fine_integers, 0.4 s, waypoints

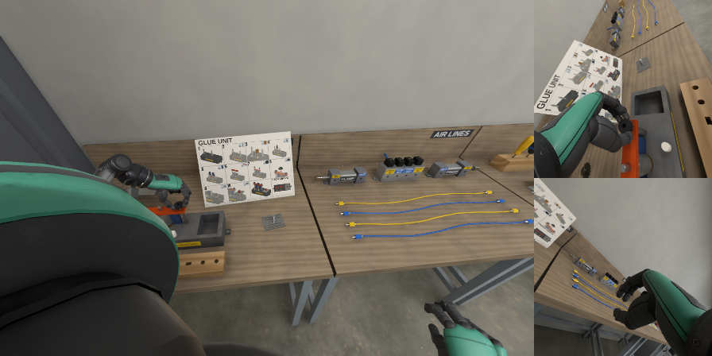R 365 -168 185, 70 11 -71, 65 31 69, 19, tips 15 30 124, 24 64 125, 6 64 125, -10 40 66, -22 39 59. L 276 562 167, -1 1 -100, -92 39 1, 21, tips 14 -28 124, 24 -63 125, 6 -64 125, -10 -43 56, -22 -42 51. Base. Head 34 40. Camera 72 48 668, 63 43 -64, 56 -83 0
36452,-16807,18471,14129,20371,7059,1938,1498,2957,12423,2390,6375,12491,649,6414,12531,-977,4008,6621,-2153,3938,5919,27650,56176,16699,-17269,26218,204,2090,1441,-2783,12443,2393,-6318,12496,595,-6429,12506,-1002,-4319,5558,-2181,-4156,5083,0,0,0,6001,6912

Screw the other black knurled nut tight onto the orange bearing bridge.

36525,-16824,18414,14139,20378,7054,1976,1494,2955,12423,2393,6379,12489,646,6418,12528,-985,4003,6592,-2147,3888,5923,27689,56152,17022,-8756,30163,101,560,1615,-4605,11913,2267,-5478,12266,536,-5718,12251,-1036,-4263,5564,-2141,-4155,5081,-16,6,-2,5853,6935
